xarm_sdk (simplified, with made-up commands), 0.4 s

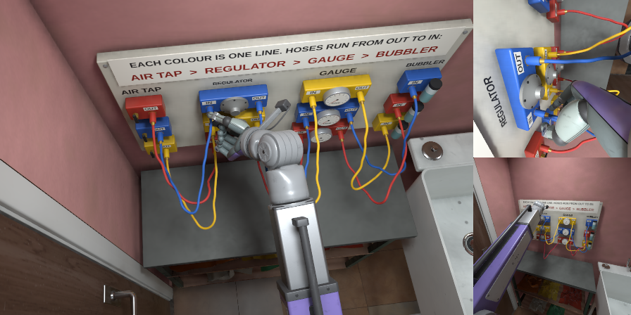R 778 70 443, 76 63 -13, -2 -18 -98, 11, tips 15 26 122, 15 69 123, 7 36 86, -8 31 78, -18 32 69. Base. Camera 327 128 1277, 38 -9 -92, -24 -97 0
arm.set_servo_cartesian([777.6, 70.0, 443.0, -97.5, -6.8, -49.5])
arm.set_gripper_position(102)
arm.move_thumb(15.1, 26.4, 121.8)
arm.move_index(14.8, 68.9, 123.0)
arm.move_middle(6.7, 36.3, 86.2)
arm.move_ring(-8.3, 31.5, 77.7)
arm.move_little(-17.9, 32.2, 69.3)
base.move(0.0, 0.0, 0.0)

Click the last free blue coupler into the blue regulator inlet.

arm.set_servo_cartesian([750.9, 64.0, 462.3, -97.5, -6.9, -49.5])
arm.move_thumb(15.0, 26.8, 121.8)
arm.move_index(14.7, 68.8, 123.0)
arm.move_middle(6.7, 36.4, 86.4)
arm.move_ring(-8.2, 31.1, 77.3)
arm.move_little(-17.7, 32.4, 70.3)
base.move(0.2, 0.0, 0.0)
